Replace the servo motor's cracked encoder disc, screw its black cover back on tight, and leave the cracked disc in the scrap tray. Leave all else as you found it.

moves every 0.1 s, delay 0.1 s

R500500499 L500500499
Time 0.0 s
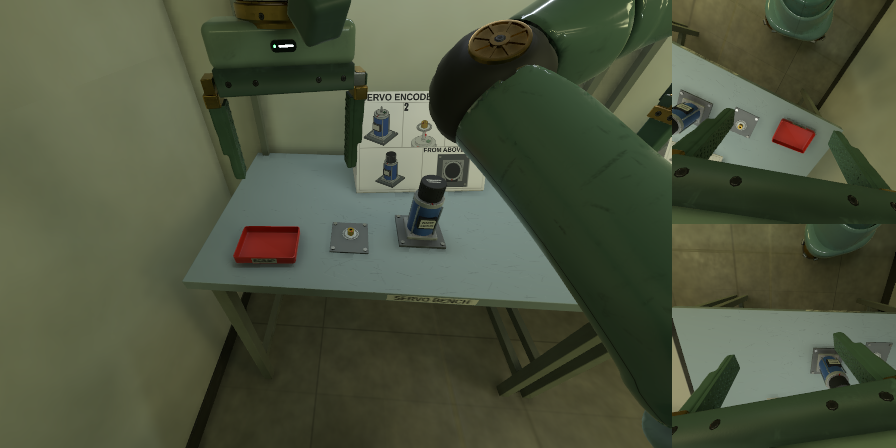C544 R598544316500600499402500481110e531517308 L489540312500600500402500480110e425499280

B501500498
B504498493
R500499500 B507496486
B511495479
B515494473
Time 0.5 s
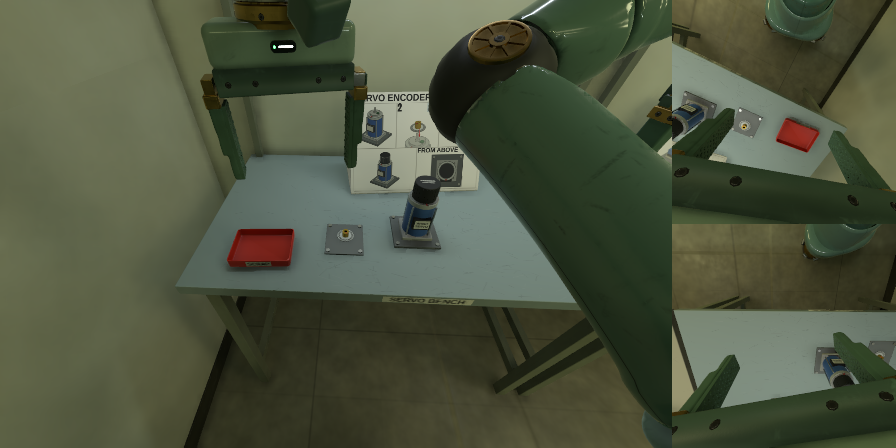C544 R598544316501600499402500481110e530517308 L489540312500600500402500480110e425499279

L500499500 B518492467
B520490462
B522489458
B524488455
B525488452
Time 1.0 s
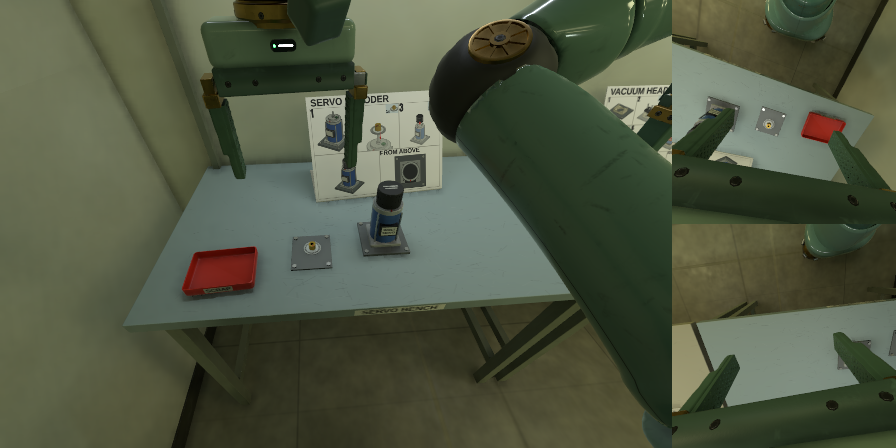C544 R597544316500600499402500481110e529517307 L489540312500600500402500480110e424499277

L500500500 B525488452
B525488453
B524488454
B523489456
B521490461
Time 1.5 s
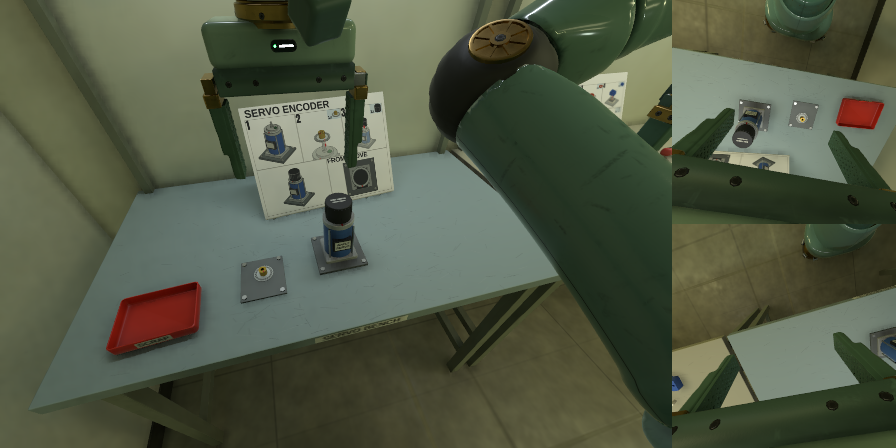C544 R597544316500600499402500481110e529517307 L489540312500600500402500480110e424499277

B518491466
B515493471
B512495477
B509496484
B505498491
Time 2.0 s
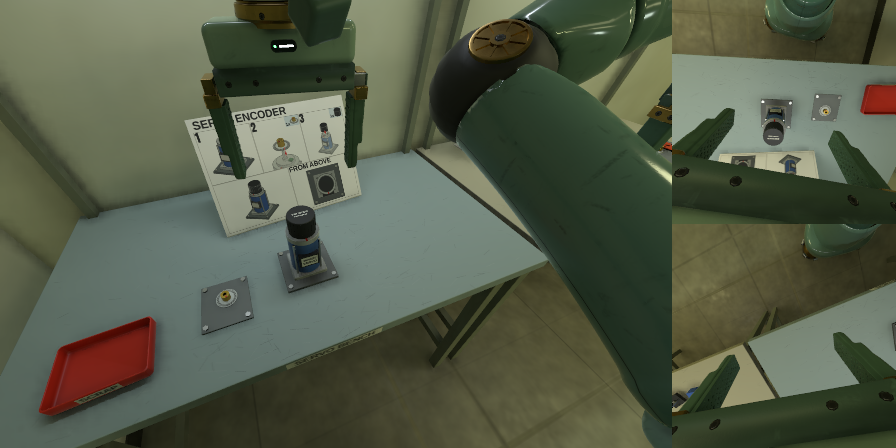C544 R597544316500600499402500481110e530517308 L489540312499600500402499480110e425499279

hold
hold
hold
hold
hold
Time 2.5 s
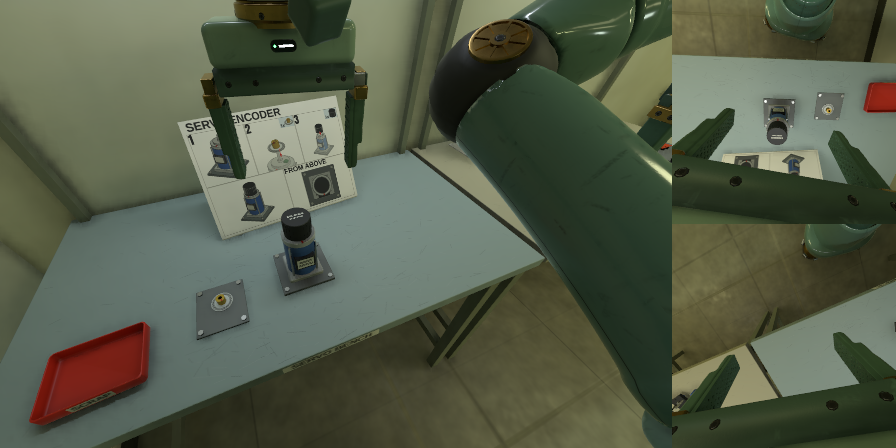C544 R597544316500600499402500481110e531517308 L489540312500600500402500480110e425499280

R503498493498505498480 L492507496500500500494
R507497485495511496500 L482515492500500500482
R512493474492520491500 L469525489
R515489463489529487500 L460532486500500500487
R514484452487538483500 L455537484
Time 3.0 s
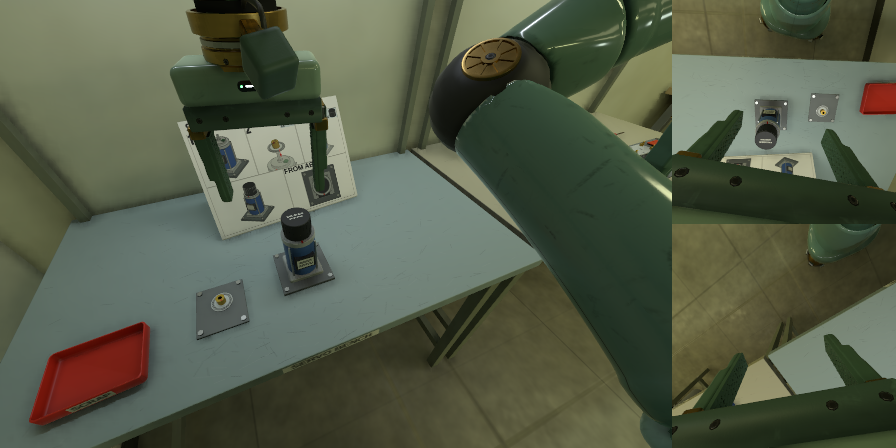C544 R601542308508599490400509501090e532520309 L480548309500600500402500480080e417502279

R511479446486543480500 L454538483500500500487e451529488
R505474446487546477500 L454538482e453533485
R498471449489547476500 L454538482499500501488
R489470452491547474500 L454538483
R482470455492546473500 L457536484500500501494
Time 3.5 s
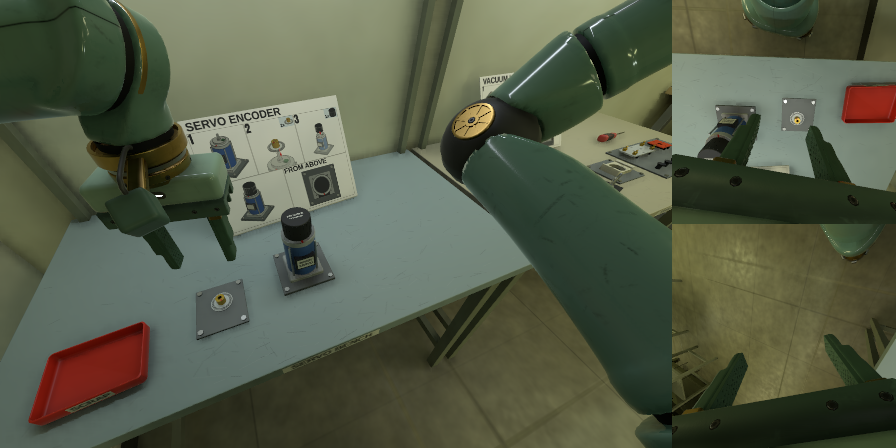C544 R603529282523587456440548564090e540532314 L456567300500600500402500480054e392517272

R474471460494545472500 L466528487
R468472464495545471500 L476520490
R462475471496544470500 L487510495
R458479476497544468500
R453483482498543468500
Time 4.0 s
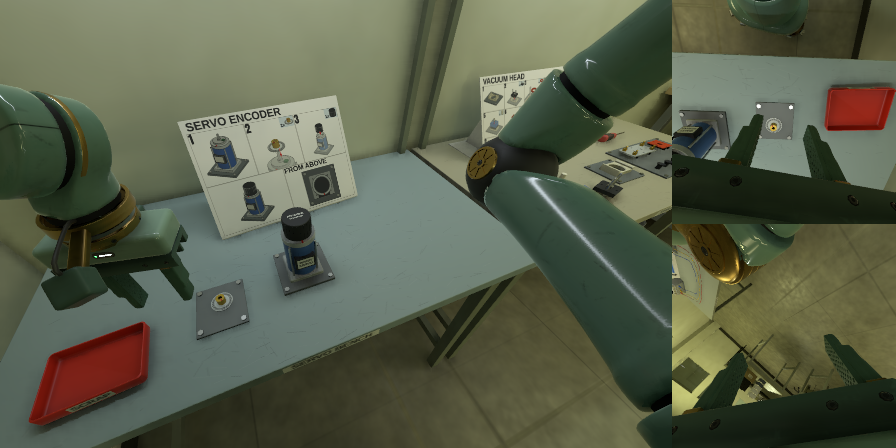C544 R587515264519570431531562572090e552543317 L442579295500600500402500481048e378528261

R449487487498543468500
R445492493498543467500e521510499
R442497500499542466500e520507498
R440503508499542466500
R439508515500542467500
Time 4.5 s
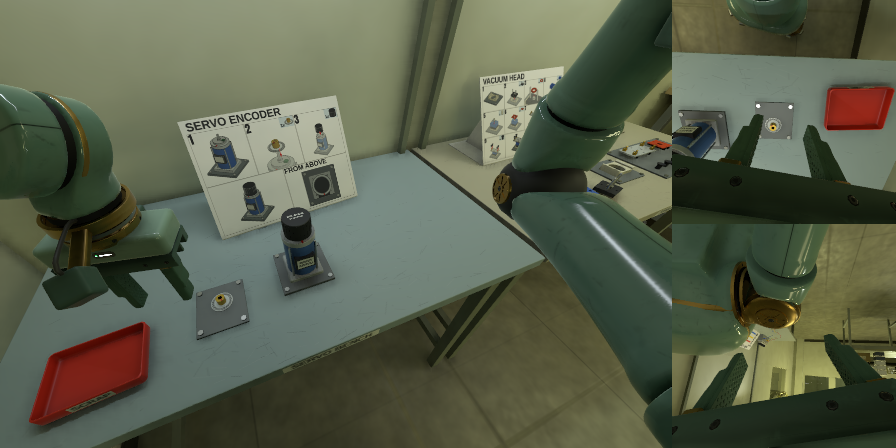C544 R559511261502562421596521519090e563548316 L442579295499600500402499481048e378528261

R441514522500540469500
R443519527501538470500e532492496
R446524532501536473500e539483494
R451527537503534476500
R456530541504531479500
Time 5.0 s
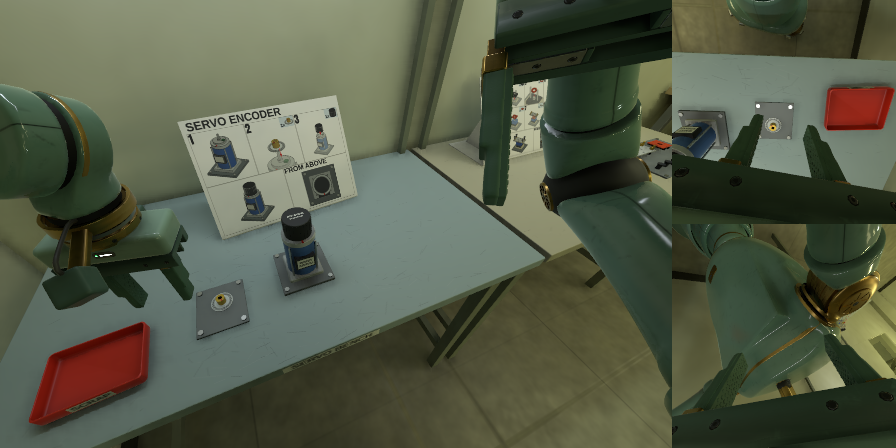C544 R529521274484566426584469455090e577546315 L442579295499600500402499481048e378527261

R457532542505528480500
R460534543506525482500
R463535544507522484500
R466537545508520485500
R468539545510519486500
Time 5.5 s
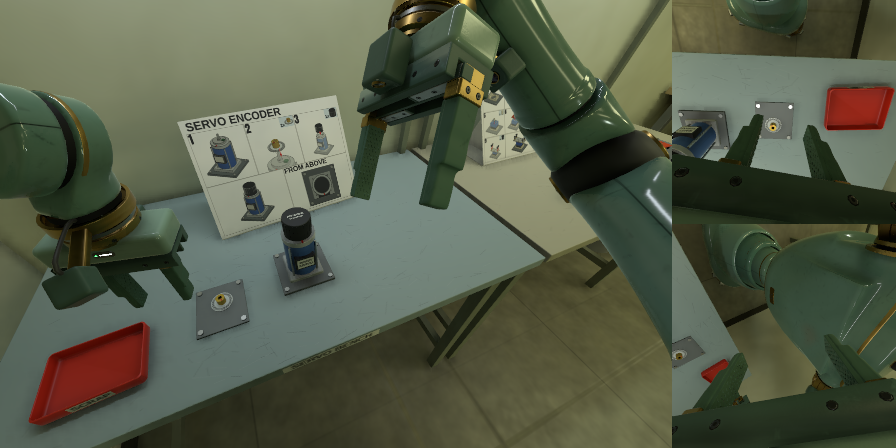C544 R509538297478578441541453422090e577540315 L442579295499600500402499481048e378527261

R469540546512517487500
R471540546513514487500
R472541546515512488500
R473542546517511488500
R473542546518510489500
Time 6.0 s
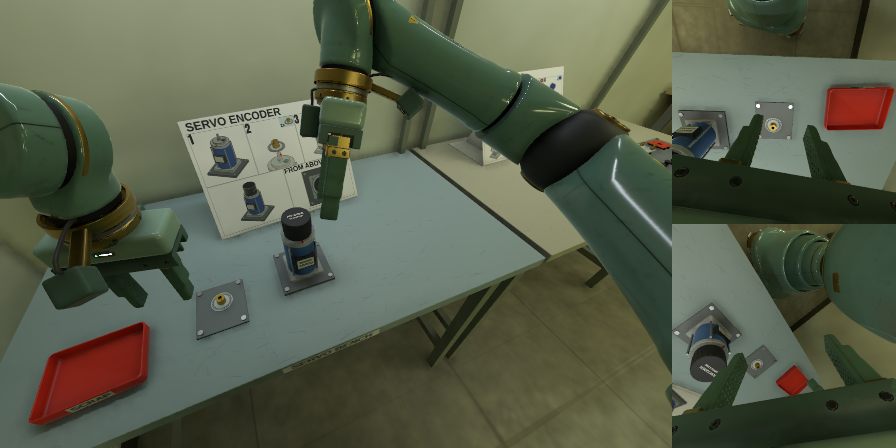C544 R494560321486592464509465407090e566536316 L442579295499600500402499481048e378527261

R473541545519509490500
R475537541519506491500
R477530534518504493500
R483520524514503496500
R489513515510502498500e486508498
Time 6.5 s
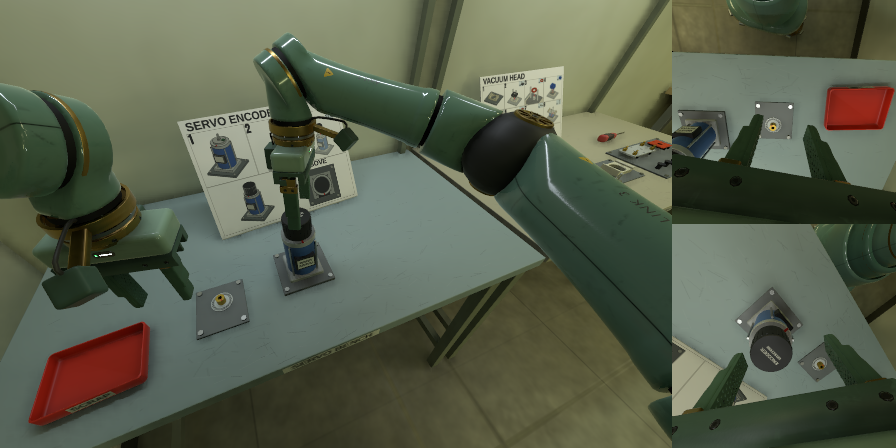C544 R481579342499600494494494400090e548536316 L442579295499600500402499481048e378527261

R494505507
R498501502
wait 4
R500499499
hold
hold
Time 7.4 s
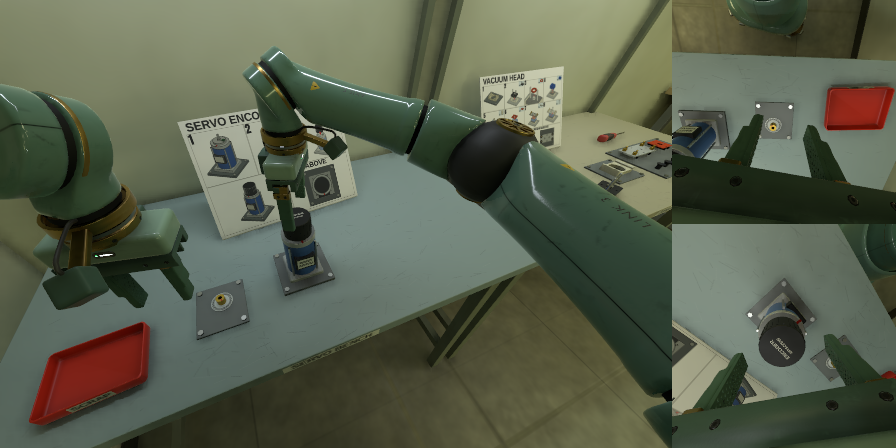C544 R479581344500600500492500400090e544539316 L442579295499600500402500481048e378527261

R499509501500500500492
R499518502
R499524501
R500522500
R500515500
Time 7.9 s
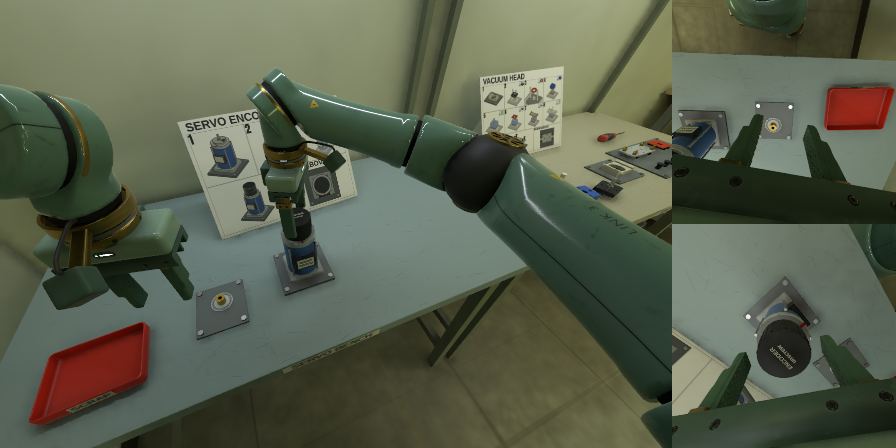C544 R479588345500600499492499400082e544542315 L442579295499600500402500481048e378527261

R500507500500500500463
R500503499
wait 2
R500501500500498500500
R500501500500492500500
R500501500500482501500
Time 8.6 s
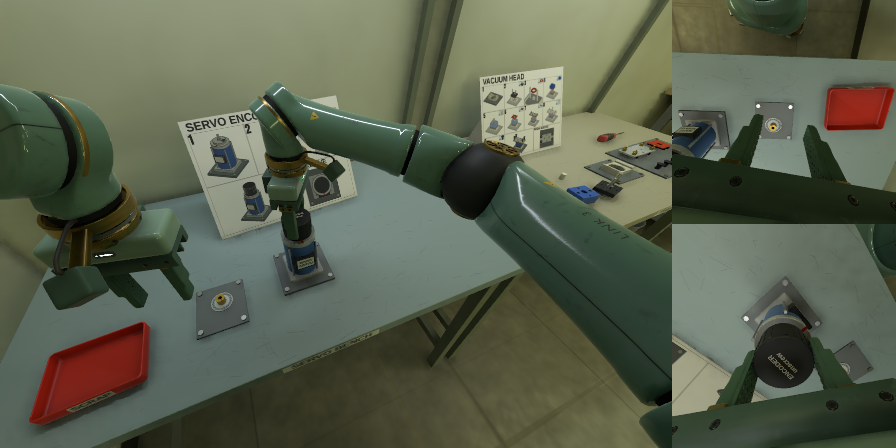C544 R478591345500600499493500400057e544545316 L442579295499600500402500481048e378528261

R500501500500464501500
R500501500500447502500
R500501500500439502500
R500501500500438502500
R500501501500438501500
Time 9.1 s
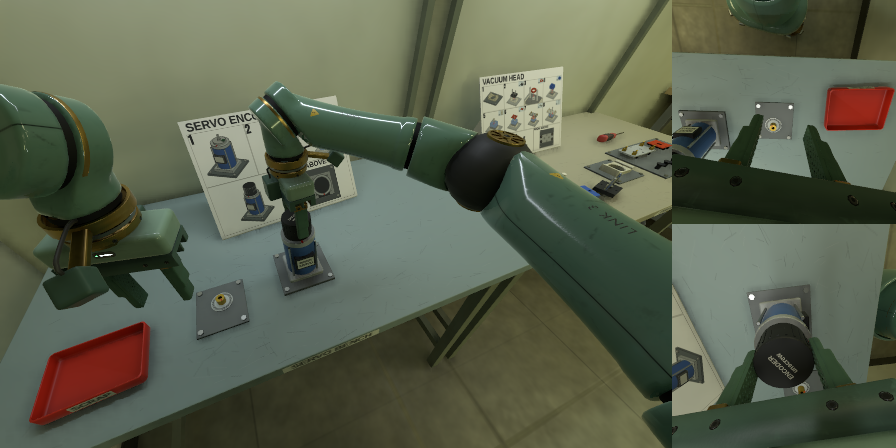C544 R478591345500600500558500419057e544541316 L442579295499600500402499481048e378528261

R500501501500438502500
R500501501500437502500e501495500
R500501501500437502500
R500501501500437502500
R499501501499438503500
